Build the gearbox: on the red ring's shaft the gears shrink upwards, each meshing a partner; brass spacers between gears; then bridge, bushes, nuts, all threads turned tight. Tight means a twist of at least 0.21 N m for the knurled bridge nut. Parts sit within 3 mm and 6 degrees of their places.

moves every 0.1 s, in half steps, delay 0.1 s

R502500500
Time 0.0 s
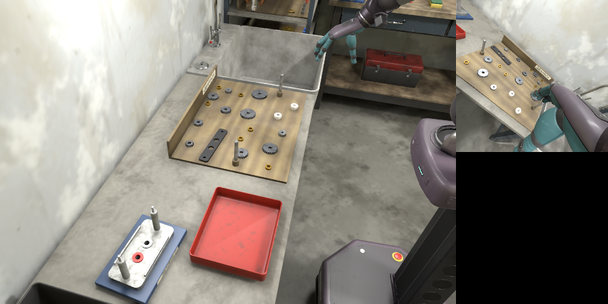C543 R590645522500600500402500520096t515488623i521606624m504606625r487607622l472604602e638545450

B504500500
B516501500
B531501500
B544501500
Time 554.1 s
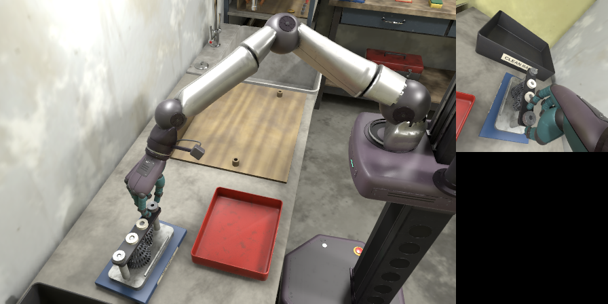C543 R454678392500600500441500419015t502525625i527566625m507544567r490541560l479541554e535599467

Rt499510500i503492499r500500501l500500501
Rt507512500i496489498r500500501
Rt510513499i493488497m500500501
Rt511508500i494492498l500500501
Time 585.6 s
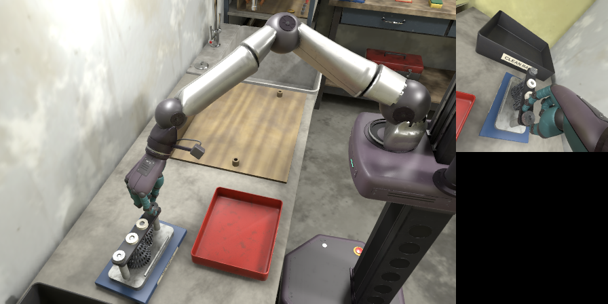C543 R454678393500600500441500419003t500532625i530556625m506545569r490542562l479540556e535599467

Ri494492497
Rt511507499
Rt511508498i493492496
Rt512509497
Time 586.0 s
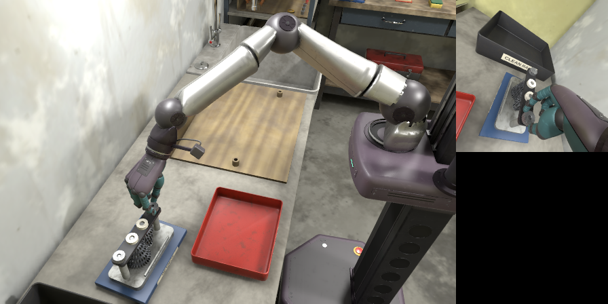C543 R454678392500600500441500419007t503530625i528558626m506545569r490542562l479540556e535599467

Rt513510497i493491496
Rt512511497i493490496
Rt511513497i494489496
Rt509514496i497488496
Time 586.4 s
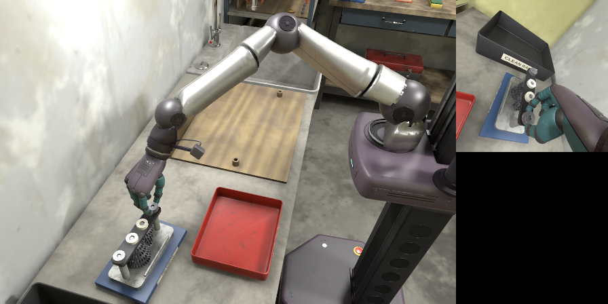C543 R454678392500600500441500419013t512526625i518563626m506545569r490542562l479540556e535599467

Rt504500499i498501499
Rt502497499i499504499
Rt501495500i499504500
Rt497497500i503503500
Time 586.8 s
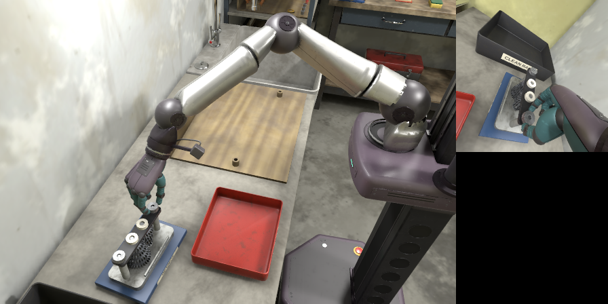C543 R454678392500600500441500419017t517524624i515566625m506545569r490542562l479540556e535599467

Rt489500500i509500500
Rt484505500i515495500
Rt485508500i514492500
Rt493509500i507492500
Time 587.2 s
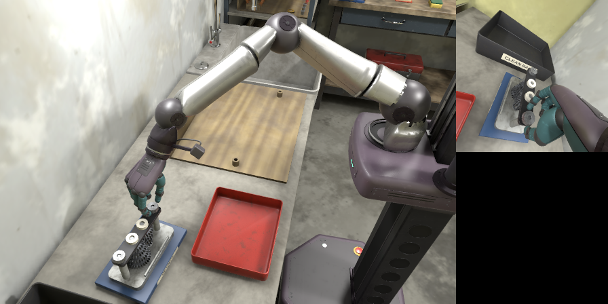C543 R454678392500600500441500419015t503525624i528565625m506545569r490542562l479540556e535599467

Rt502510499i498490498
Rt508512499i493488497
Rt510511499i493488497
Rt511507499i495492497
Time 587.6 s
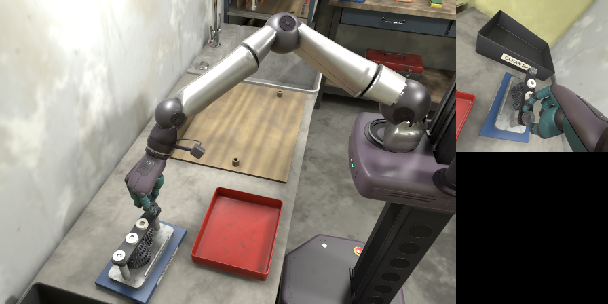C543 R454678393500600500441500419003t501533624i530557625m506545569r490542562l479540556e535599467

Rt511507499i494492496
Rt512507499i493492496
Rt512508498i493492496
Rt513509497i493491496
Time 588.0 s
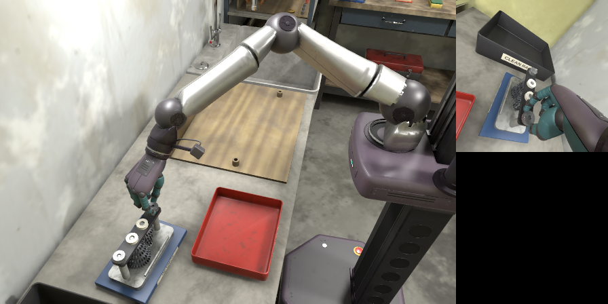C543 R454678392500600500441500419008t504530624i526559625m506545569r490542562l479540556e535599467

Rt513511497i494490496
Rt512512497i494489496
Rt510513496
Rt508514496
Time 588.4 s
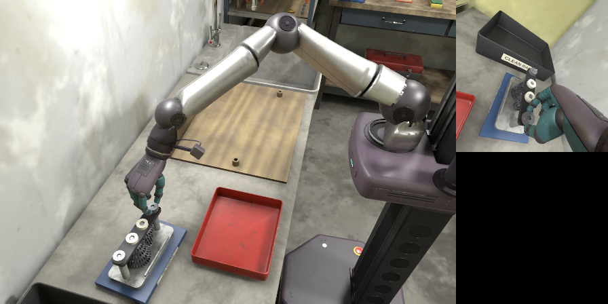C543 R454678392500600500441500419013t513526625i517563626m506545569r490542562l479540556e535599467

Rt503498500i499502500
Rt501495500i499505500
Rt498495500i500504500
Rt492498500i506502500
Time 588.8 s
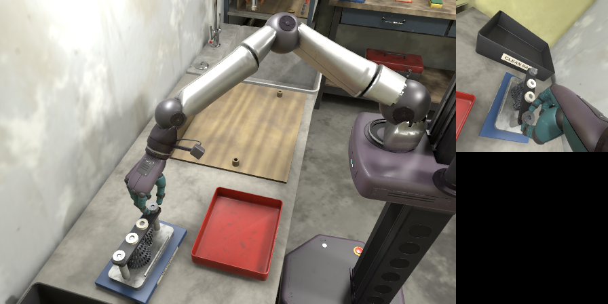C543 R454678392500600500441500419018t517523624i515567625m506545569r490542562l479540556e535599467

Rt486503500i513497500
Rt484507500i516493500
Rt489509499i510492499
Rt498510499i502491498
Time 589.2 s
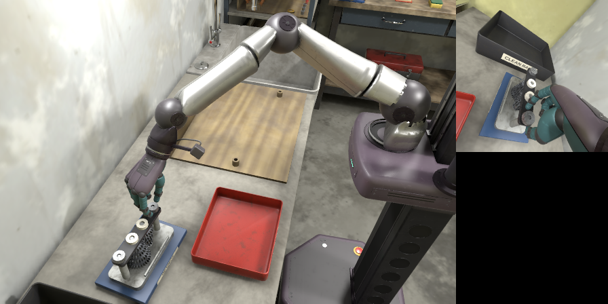C543 R454678392500600500441500419013t501526625i531563626m506545569r490542562l479540556e535599467

Rt506511499i494489497
Rt510512499i493488497
Rt511508500i494491498
Ri494492497
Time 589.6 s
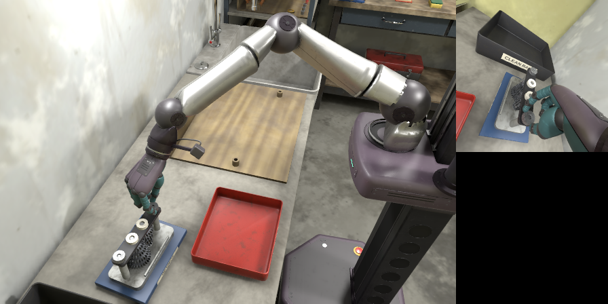C543 R454678393500600500441500419003t501532624i529556625m506545569r490542562l479540556e535599467

Rt512507499
Rt512508498i493492496
Rt513509497i493492496
Rt513510497i493491496
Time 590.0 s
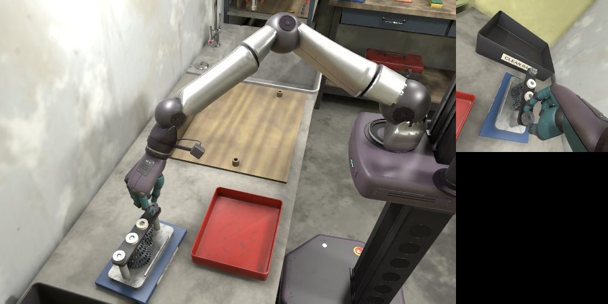C543 R454678392500600500441500419009t505529625i525560625m506545569r490542562l479540556e535599467

Rt512512497i494490496
Rt511513496
Ri498488496
Rt503499499i498501500
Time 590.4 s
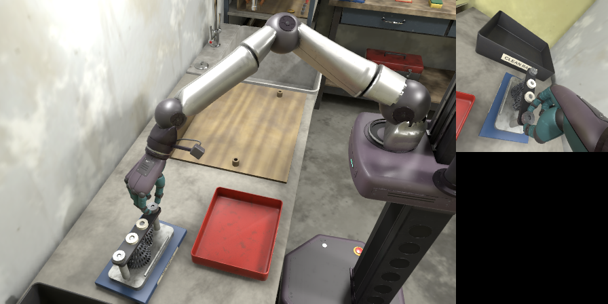C543 R454678392500600500441500419013t514526625i516564625m506545569r490542562l479540556e535599467

Rt502496500i499504500
Rt501495500i499504500
Rt496497500i504502500
Rt488501500i511499500
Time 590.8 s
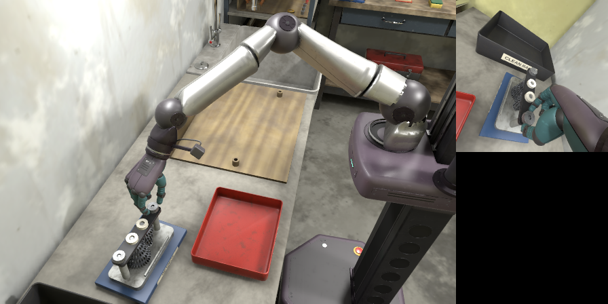C543 R454678392500600500441500419019t516522624i515568625m506545569r490542562l479540556e535599467

Rt483506500i515495500
Rt486508500i513493500
Rt494509500i505492499
Rt504511499i497489498
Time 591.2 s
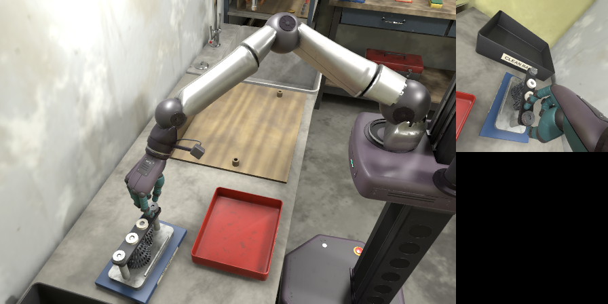C543 R454678392500600500441500419011t499528624i532562626m506545569r490542562l479540556e535599467

Rt510512499i493487497
Rt512508499i494491497
Ri494492497
Rt511507499
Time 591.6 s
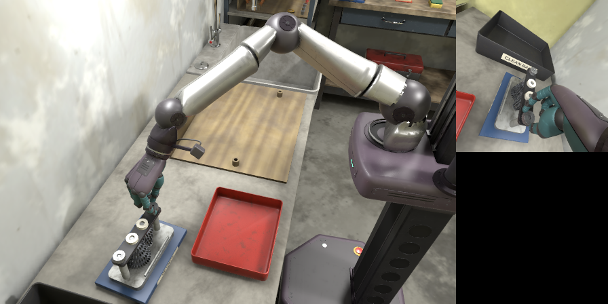C543 R454678393500600500441500419004t502532624i529557625m506545569r490542562l479540556e535599467

Rt511508498i493492496
Rt512509498i493492496
Rt513510497i493491496
Rt513511497i494490496
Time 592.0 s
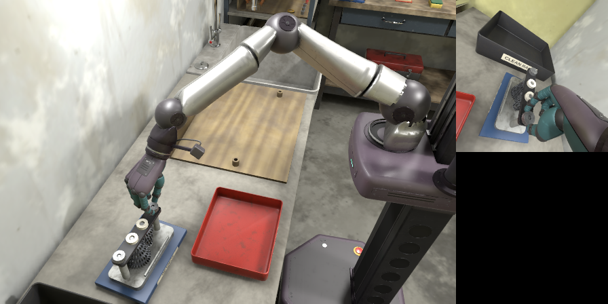C543 R454678392500600500441500419010t506528625i524561625m506545569r490542562l479540556e535599467

Rt512512496i495489496
Rt510513496i497488496
Rt504500500i497500500
Rt502497500i498503500
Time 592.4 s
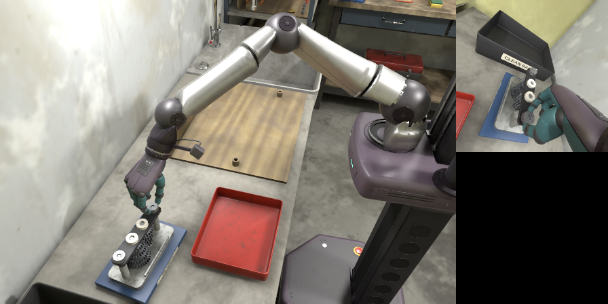C543 R453678392500600500441500419013t515526624i516564626m506545569r490542562l479540556e535599467

Rt502495500i499504500
Rt498497499i501503499
Rt491499500i508501500
Rt485504500i514497500
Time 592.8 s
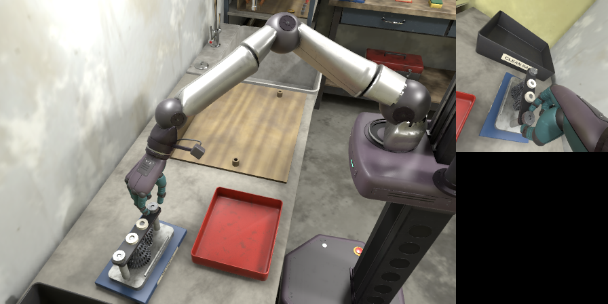C543 R454678392500600500441500419020t515522624i516568625m506545569r490542562l479540556e535599467

Rt484508500i515493500
Rt491509500i509492500
Rt500510500i500490499
Rt508512499i494488497
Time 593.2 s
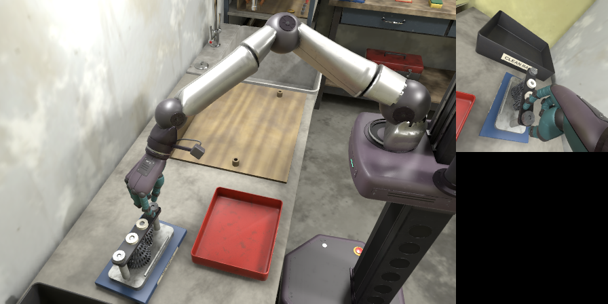C543 R454678392500600500441500419008t499530624i532560626m506545569r490542562l479540556e535599467

Rt510512499i493488496
Rt511507499i494491497
Ri494492497
Rt511507498i493492496
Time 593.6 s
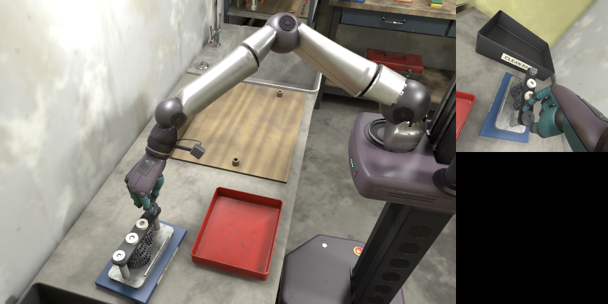C543 R454678393500600500441500419004t502532624i529557625m506545569r490542562l479540556e535599467

Rt512508498i493492496
Rt513509498i493491496
Rt513510497i493491496
Rt512512497i494489496
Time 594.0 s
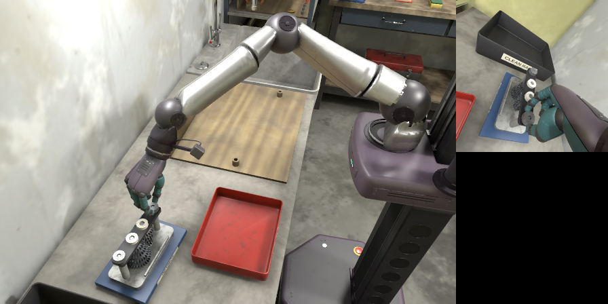C543 R454678392500600500441500419011t507528625i523562626m506545569r490542562l479540556e535599467

Rt511513496i496488496
hold
Rt502499499i498502499
Rt501495500i499504500
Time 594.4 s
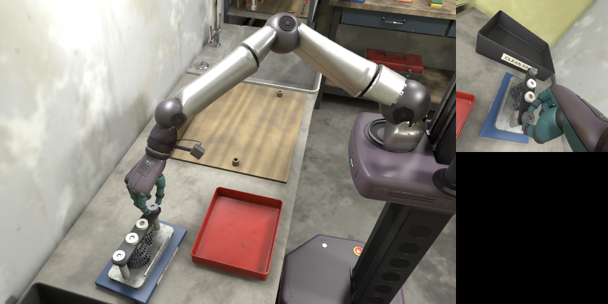C543 R454678392500600500441500419013t517526624i516564626m506545569r490542562l479540556e535599467

Rt499495500i500504500
Rt493497500i505502500
Rt487502500i512498500
Rt483507500i515494500
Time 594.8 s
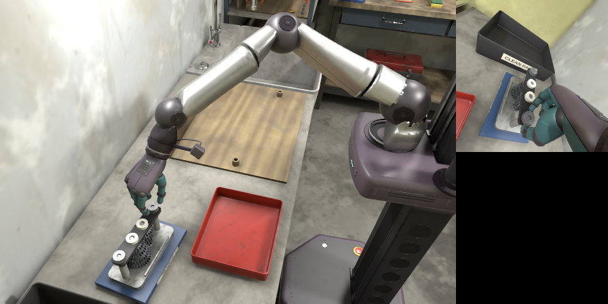C543 R454678392500600500441500419020t512522624i519568625m506545569r490542562l479540556e535599467

Rt488509500i511492500
Rt496509500i503491499
Rt505511499i496489497
Rt510512498i493488496
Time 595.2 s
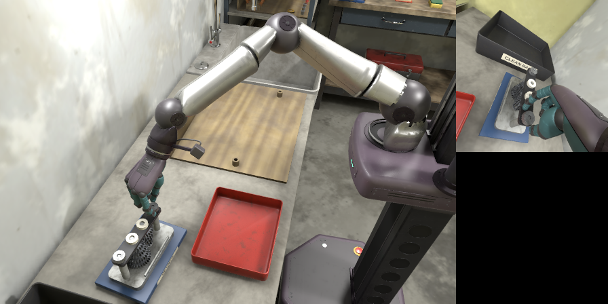C543 R454678392500600500441500419005t499531625i531558625m506545569r490542562l479540556e535599467

Rt511508499i494491497
Rt511507499i494492497
Rt511507499i494492497
Rt512508498i494492496
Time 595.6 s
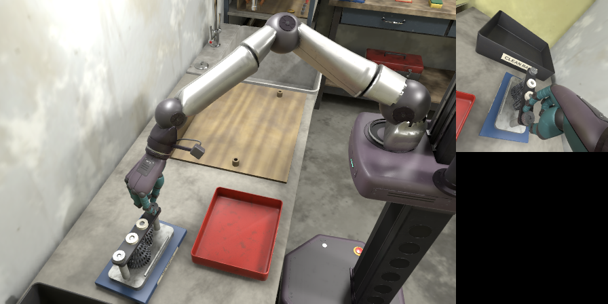C543 R454678392500600500441500419006t502531624i528558625m506545569r490542562l479540556e535599467

Rt512509498i493492496
Rt513510497i493491496
Rt513511497i494490496
Rt511512496i495489496
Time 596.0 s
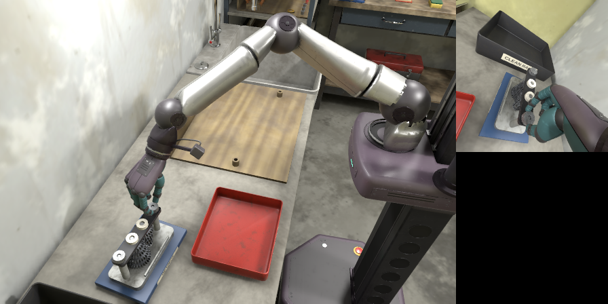C543 R454678392500600500441500419012t509527624i521562625m506545569r490542562l479540556e535599467

Rt509513496
Rt504499500i498501500
Rt502497500i499503500
Rt501495500i499504500
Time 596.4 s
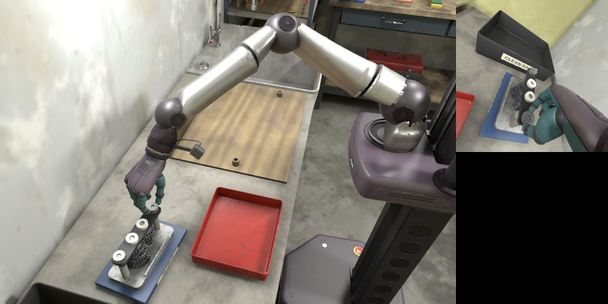C543 R454678392500600500441500419015t516525624i515565625m506545569r490542562l479540556e535599467

Rt497497500i503503500
Rt490500500i510500500
Rt484505500i514495500
Rt485508500i514492500
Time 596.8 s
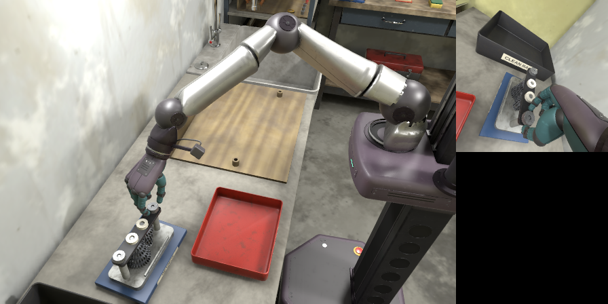C543 R454678392500600500441500419019t509522624i522567626m506545569r490542562l479540556e535599467

Rt493509499i507492499
Rt502510499i499490498
Rt509512499i493488497
Rt510512499i493489497
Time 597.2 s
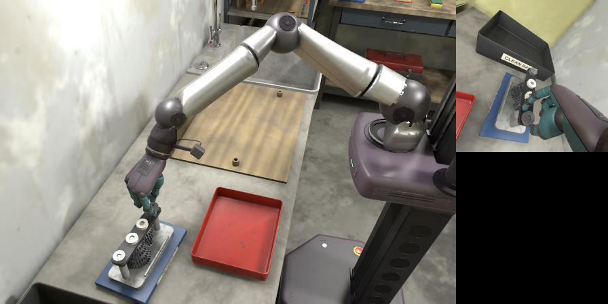C543 R454678393500600500441500419004t500532624i531557624m506545569r490542562l479540556e535599467

Rt510507500i494492497
Rt511507499i494492497
Rt512507498i494493496
Rt512508498i493492496
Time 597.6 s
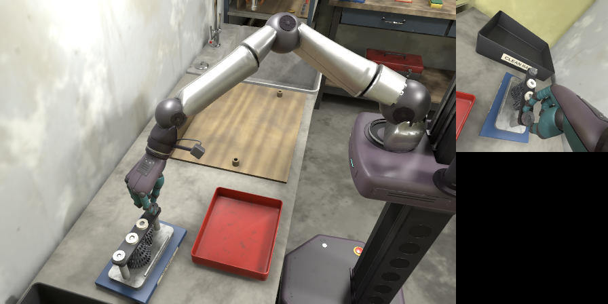C543 R454678392500600500441500419006t503530624i528558625m506545569r490542562l479540556e535599467

Rt513509497i493492496
Rt512511497i493491496
Rt512512496i494489496
Ri496488496
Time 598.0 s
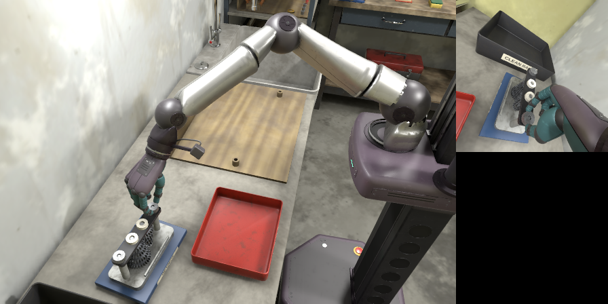C543 R454678392500600500441500419012t511527624i520563625m506545569r490542562l479540556e535599467

Rt508514496
Rt502498500i499502500
Rt501495500i499505500
Rt499495500i501504500
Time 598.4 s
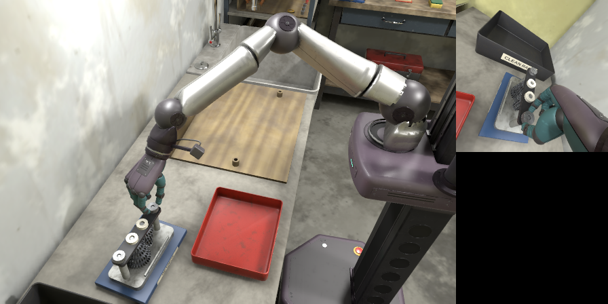C543 R454678392500600500441500419015t517525624i515565625m506545569r490542562l479540556e535599467

Rt492498500i506502500
Rt486503500i513497500
Rt483507500i515493500
Rt489509500i510492500
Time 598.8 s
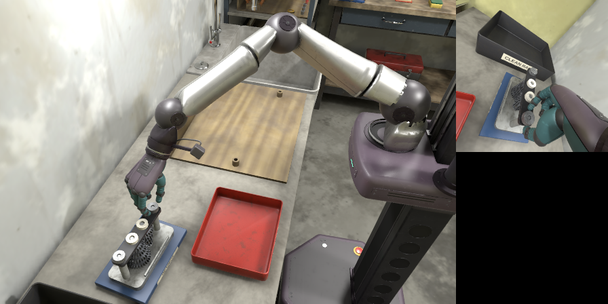C543 R454678392500600500441500419017t506523624i525566626m506545569r490542562l479540556e535599467

Rt498510500i502491499
Rt507512499i495489497
Rt510512498i492488496
Rt511507499i494491497
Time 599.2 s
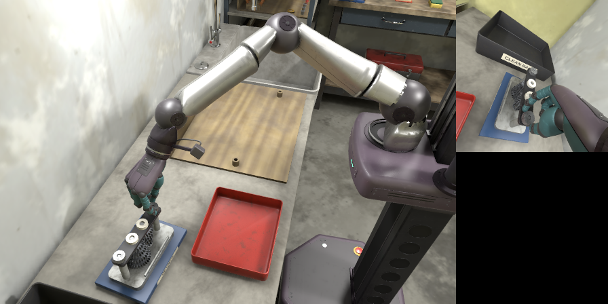C543 R454678393500600500441500419003t500533624i530557625m506545569r490542562l479540556e535599467

Ri495492497
Rt512507499i495492496
Rt512508498i493492496
Rt513509498i493492496
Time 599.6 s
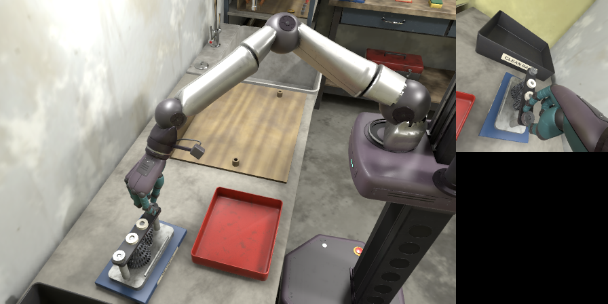C543 R454678392500600500441500419007t503530624i528559625m506545569r490542562l479540556e535599467

Rt513510497i493491496
Rt512511496i494490496
Rt511512496i495488496
Rt509513496i497488496
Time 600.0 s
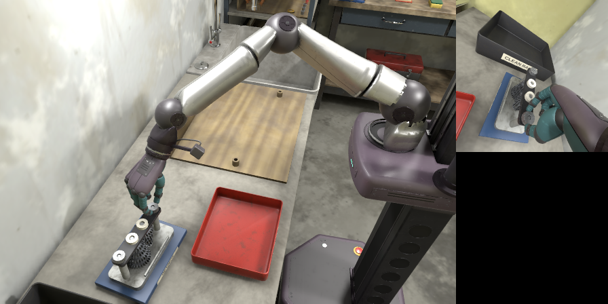C543 R454678392500600500441500419013t512526624i519563625m506545569r490542562l479540556e535599467

Rt503499500i497501500
Rt501496500i498504500
Rt500495500i499504500
Rt495497500i504503500
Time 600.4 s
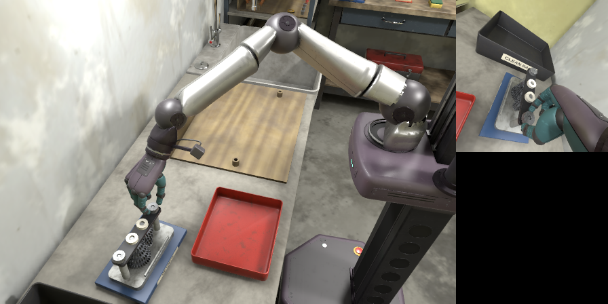C543 R454678392500600500441500419017t517524624i515566625m506545569r490542562l479540556e535599467

Rt488501500i511499500
Rt483506500i515495500
Rt486508500i513492500
Rt494509500i505492499
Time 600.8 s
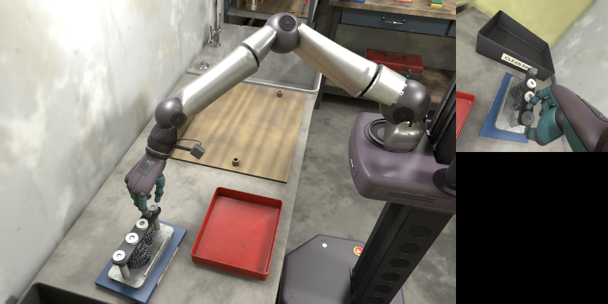C543 R454678392500600500441500419015t502525624i529565626m506545569r490542562l479540556e535599467

Rt504511500i497489498
Rt510512499i493487497
Rt512508499i494491497
hold
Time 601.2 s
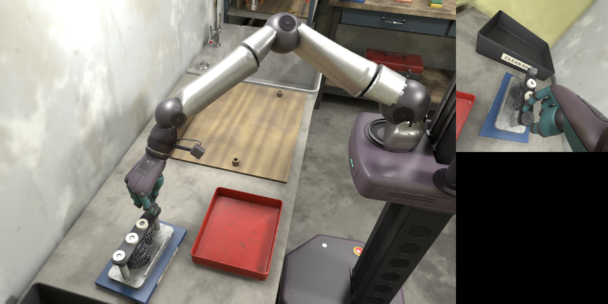C543 R454678393500600500441500419003t500533624i530556625m506545569r490542562l479540556e535599467

Rt511507499i494492496
Rt511508498i493492496
Rt512508498i493492496
Rt513509497i493491496
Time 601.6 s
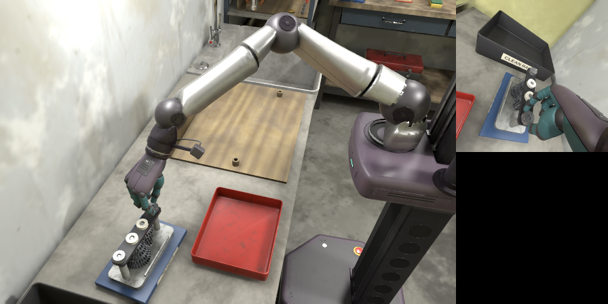C543 R454678392500600500441500419008t504529624i526560625m506545569r490542562l479540556e535599467

Rt513511497i494490496
Rt512512496i495489496
Rt510513496i497488496
Rt505500500i497501500
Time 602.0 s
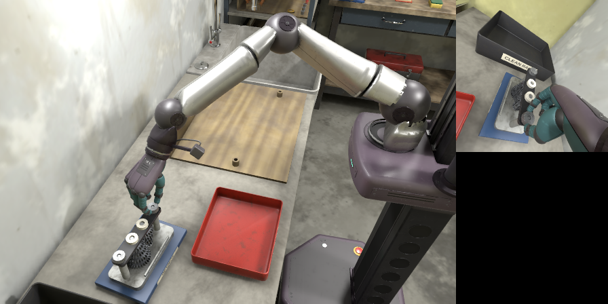C543 R454678392500600500441500419013t513526624i517563625m506545569r490542562l479540556e535599467

Rt503497500i498503500
Rt502495500i499504500
Rt498496500i501503500
Rt491499500i508501500
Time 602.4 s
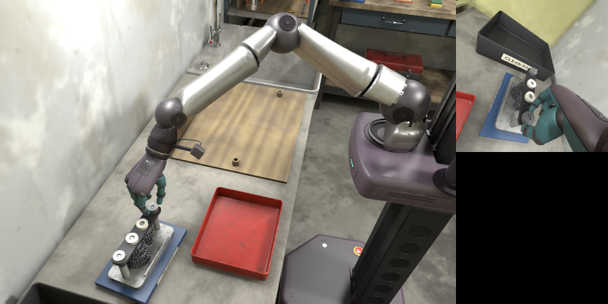C543 R454678392500600500441500419019t517522624i515567626m506545569r490542562l479540556e535599467

Rt485504500i514496500
Rt484508500i515492500
Rt490509499i508492499
Rt500510499i500491498
